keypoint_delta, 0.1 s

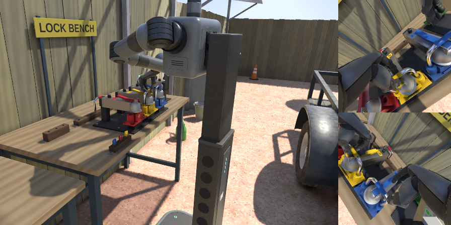R -53 333 1719, -1 100 -1, -100 -1 1, 40, tips 17 18 123, 26 75 124, 6 75 125, -15 75 121. L -119 377 1534, 2 100 0, 90 -1 -44, 15, tips 18 -31 123, 25 -62 125, 6 -62 124, -14 -60 122. Base. Camera 1437, 1 33 95, 100 -3 0

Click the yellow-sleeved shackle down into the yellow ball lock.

R498500499504500499495500500t500500500i500500500m500500500r500500500 L500499499508500496491500505t499504501i501495501m500495501r499493499 B500500500
